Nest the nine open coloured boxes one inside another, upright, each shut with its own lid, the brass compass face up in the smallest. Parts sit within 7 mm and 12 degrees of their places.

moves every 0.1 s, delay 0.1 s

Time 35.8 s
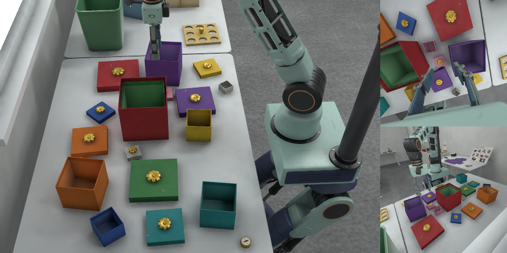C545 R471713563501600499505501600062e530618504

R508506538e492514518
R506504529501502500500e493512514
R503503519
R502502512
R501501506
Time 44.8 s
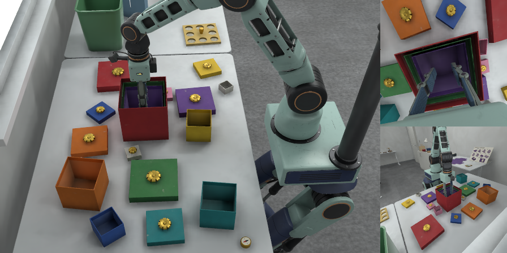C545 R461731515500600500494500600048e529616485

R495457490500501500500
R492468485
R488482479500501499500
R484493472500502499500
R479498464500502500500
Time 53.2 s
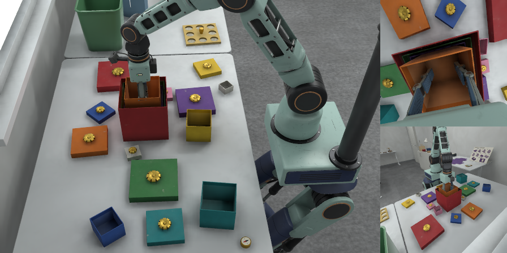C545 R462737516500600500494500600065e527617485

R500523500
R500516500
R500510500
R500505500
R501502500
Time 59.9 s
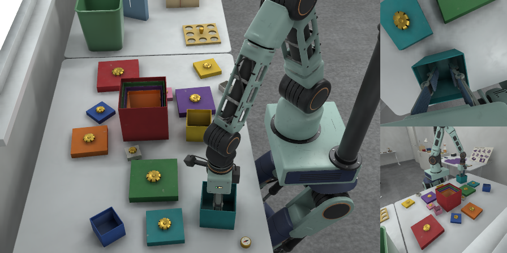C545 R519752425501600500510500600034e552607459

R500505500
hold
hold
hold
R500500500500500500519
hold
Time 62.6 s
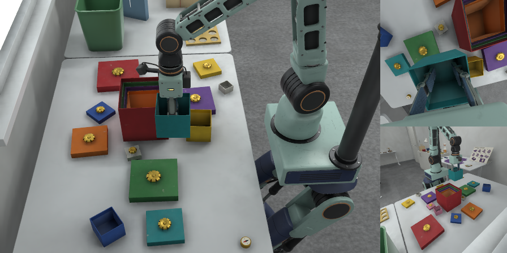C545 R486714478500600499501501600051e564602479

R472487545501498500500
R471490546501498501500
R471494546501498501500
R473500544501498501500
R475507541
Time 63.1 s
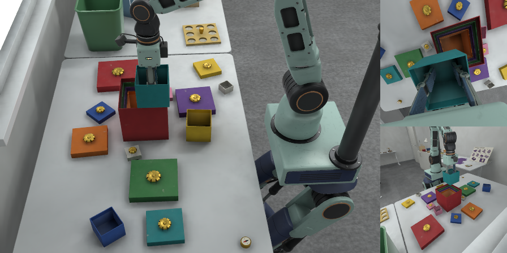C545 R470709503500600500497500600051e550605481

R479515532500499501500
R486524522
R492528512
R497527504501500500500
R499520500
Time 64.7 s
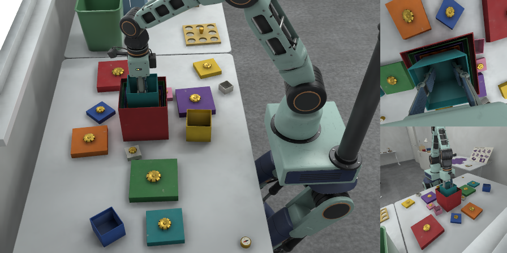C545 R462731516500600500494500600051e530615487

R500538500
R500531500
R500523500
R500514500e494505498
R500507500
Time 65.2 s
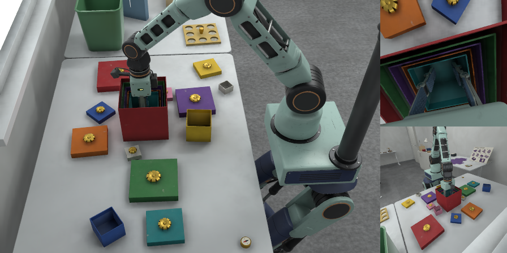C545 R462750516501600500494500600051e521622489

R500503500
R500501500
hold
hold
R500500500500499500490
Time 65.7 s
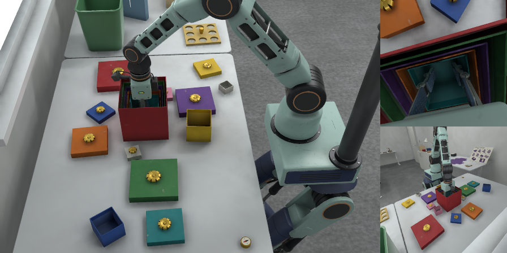C545 R462752516500600500495500600051e520623488

R500500500500499500490
R500500500500500500490
R500500500500501500476
hold
hold
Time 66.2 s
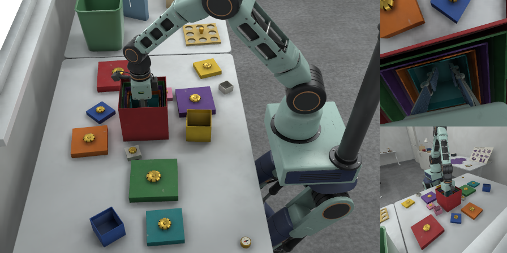C545 R462752516500600500494500600029e520623488

hold
hold
R500499500
R500493500
R500485500
R501474500
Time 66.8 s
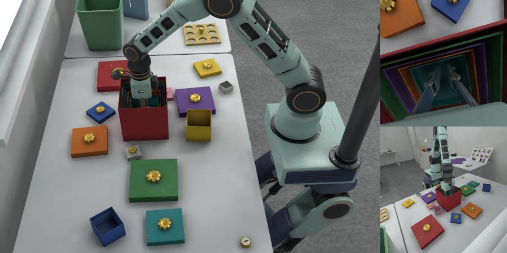C545 R462750516500600500494500600020e520622488

R502465499
R505456499
R509451498
R515450497500501500500
R522453495
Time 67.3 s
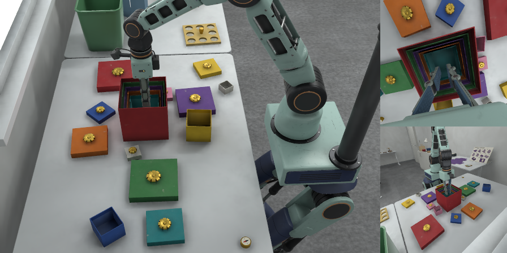C545 R465728515500600500495500600020e532614486

R530463493500502499500
R536475492500502499500
R542487490500503499500
R547497489500504499500
R549507489499503499500
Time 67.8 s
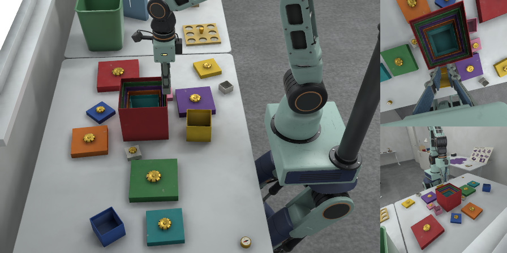C545 R484713511499600501499499600020e555604484

R547513489499503499500
R540519491500503499500
R532523493
R519522495
R510519498
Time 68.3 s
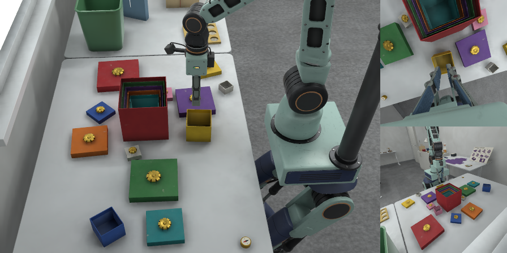C545 R506722506500600500503500600020e573601484

R504513499
R501508500500501500500
R500504500
hold
hold
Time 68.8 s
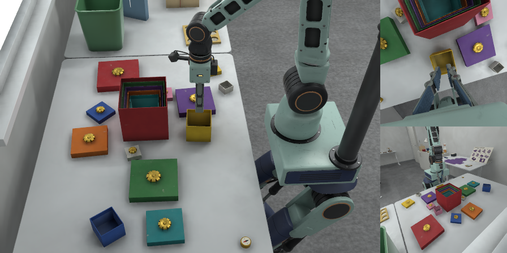C545 R507727506500600500504500600020e571601484

R500505500
R499512500
R499520501
R499526501
R499530501
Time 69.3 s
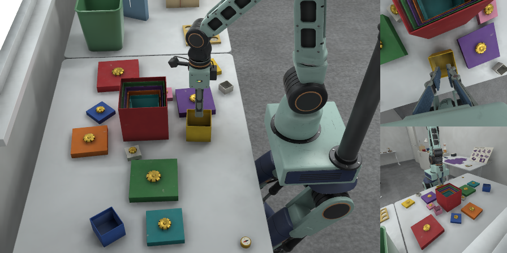C545 R507734506500600500504500600020e566601484

R500532500
R500527500
R500521500
R500514500
R500508500
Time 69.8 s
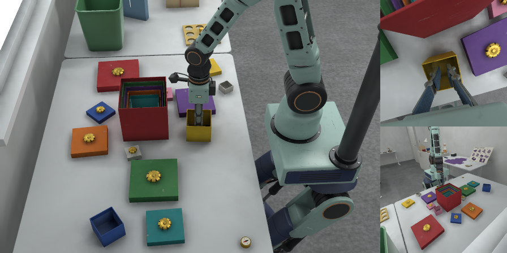C545 R507748506500600500504500600020e551605485

R500503500
R500501500
hold
hold
R500500500500500500524
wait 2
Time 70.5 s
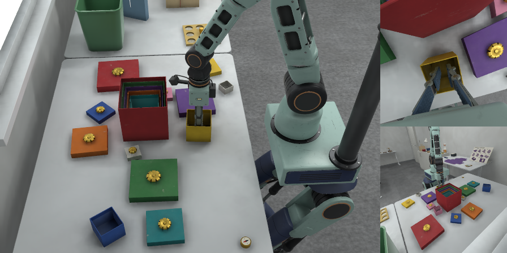C545 R507750506500600500504500600020e549606485

hold
hold
hold
R500499500
R500495500
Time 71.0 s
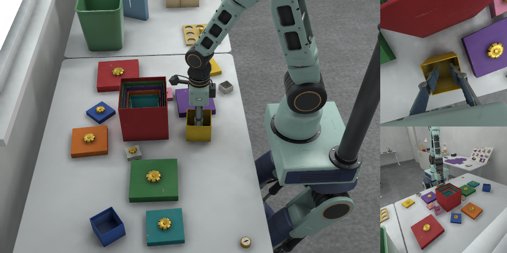C545 R507750506500600500504500600041e549606485

R500489500
R500482500
R500476500
R499469500
R497462501
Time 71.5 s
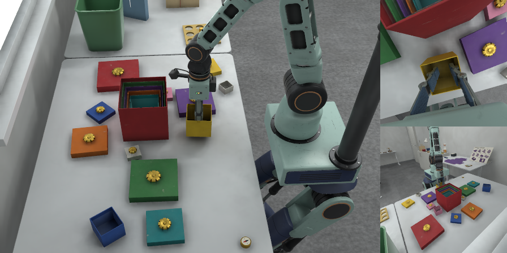C545 R507742506500600500504500600040e557603484

R494457502
R490453502500499499500
R484451503
R478454505499499500500
R469461507499498500500
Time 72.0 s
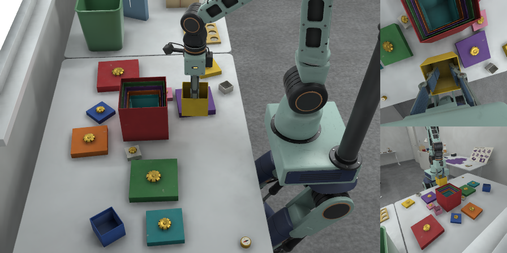C545 R502718507500600501503499600040e572601484

R462470509500497499500
R454483510500497499500
R451494511500497500500
R450502511500496500500
R452509510500497501500
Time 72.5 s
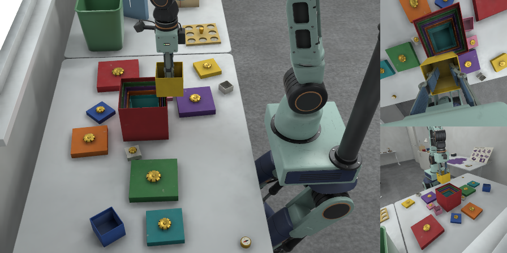C545 R481705512501600500499500600040e558603484

R462519508500498501500
R471525507
R482528505501499501500e476512499
R491527502
R497523500
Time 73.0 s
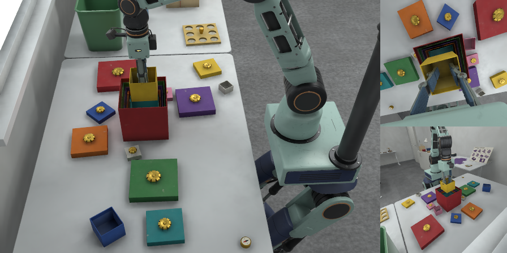C545 R463715516501600500495500600040e537611485

R499518500
R500511500
R500507500
R500503500
hold
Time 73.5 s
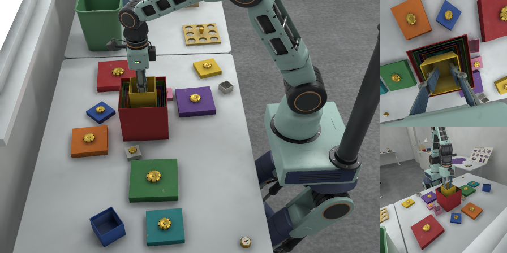C545 R462723516500600500495500600040e533613485

R500500500
hold
hold
R500507500
R500514500500499500500
R499524500
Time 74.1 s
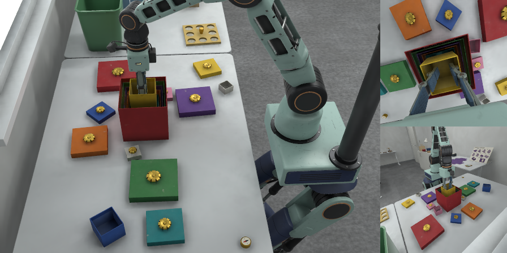C545 R462726516500600500495500600040e533613485

R499532500
R500535500
R500533501
R500526500
R500520500
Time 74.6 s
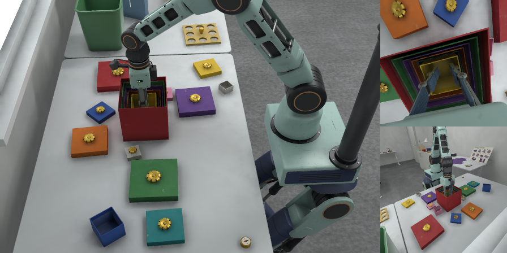C545 R462743516501600500494500600040e525619487

R500511500
R500505500
R500502500
R500501500
hold
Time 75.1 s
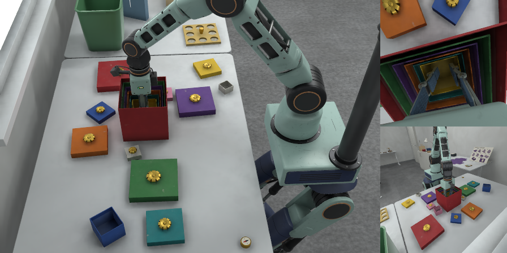C545 R462747516500600500494500600040e522621487

hold
R500500500500500500490
R500500500500500500490
R500500500500500500490
R500500500500500500473
hold
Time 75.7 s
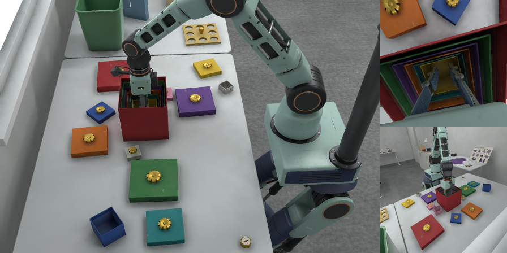C545 R462747516500600500494500600030e522621487

hold
hold
hold
R500496500
R500490500
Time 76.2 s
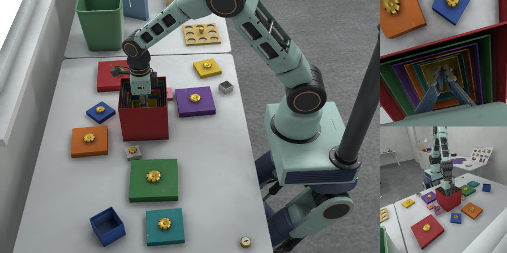C545 R462747516500600500494500600005e522621487

R500479500
R500468498
R499458494500499500500
R498452488
R497453481500498500500
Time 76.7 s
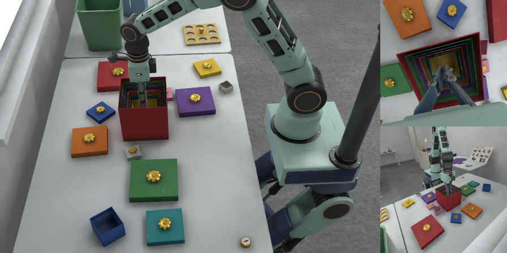C545 R461731514500600500493500600005e529616486

R495457472500497500500
R494465463499495499500
R492475455500494499500
R491485449500493499500
R490494446500492500500
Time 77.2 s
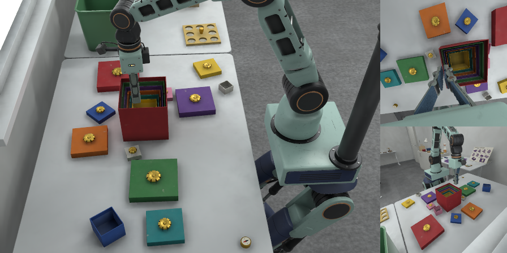C545 R458712495500600500485500599005e538610480

R490502447499491500500
R490507447499491500500
R491511447500491500500
R491514448500491500500e488509480
R491516448499491500500
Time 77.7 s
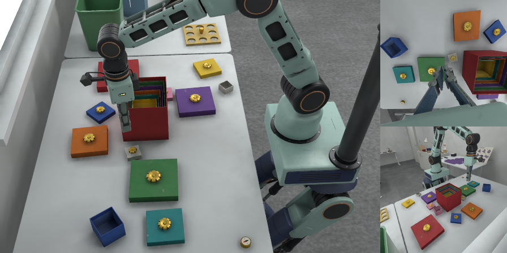C545 R453714466500600500469500595005e535612472

R490516450499491500500
R491516451500491501500
R491517449500492501500
R491516449499492500500
R491516449499492500500
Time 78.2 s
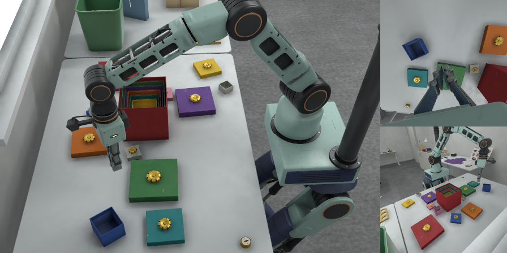C545 R448723438500600501453500588005e527620461

R491515453500493501500
R493514457500494501500
R494512464499496501500
R495509473499497501500
R497505482
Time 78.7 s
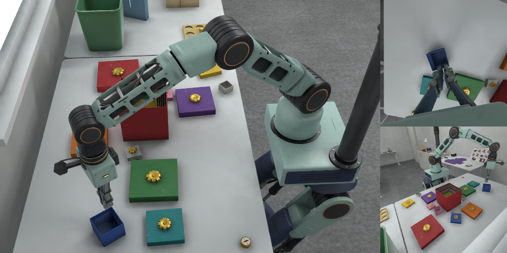C545 R444731415500600500444500583005e520631449

R498503490499499500500
R499501495
R499500498
hold
R500501500
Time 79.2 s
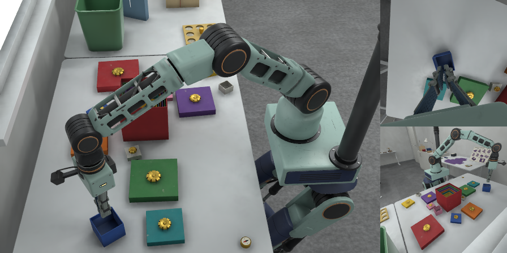C545 R443732410500600500443500582005e518634447

hold
hold
hold
R500507501
R500515502
R500527502
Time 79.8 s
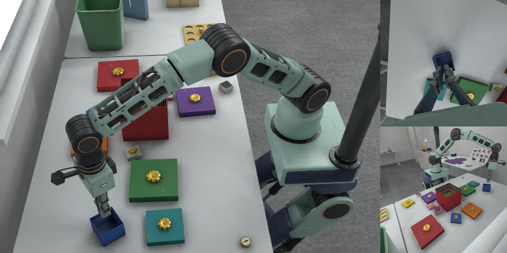C545 R443733410500600500443500582005e518634447

R500534502
R500535501
R499529500
R499521500500499501500
R500513500
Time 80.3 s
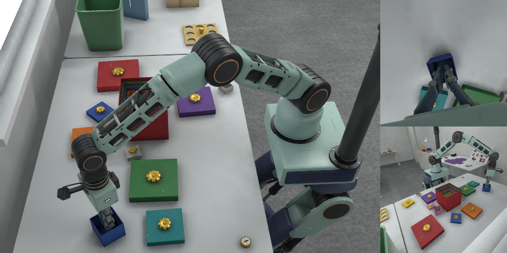C545 R443749411500600500443500582005e514640445

R501505500
hold
hold
R500500500500500500523
hold
